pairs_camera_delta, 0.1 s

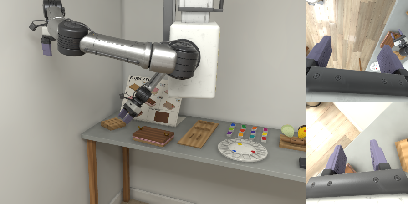R -165 92 1807, -64 77 3, -51 -45 73, 50. L -424 -225 1385, -4 93 37, 40 -32 86, 94. Base. Camera 774, 1 -95 -30

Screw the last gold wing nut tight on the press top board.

R: position x=+27 y=+6 z=+20 rotation rx=+4.1 ry=+11.5 rz=-11.1 | L: position x=+0 y=+0 z=+0 | base forward=+0 left=+0 turn_left=+0.0
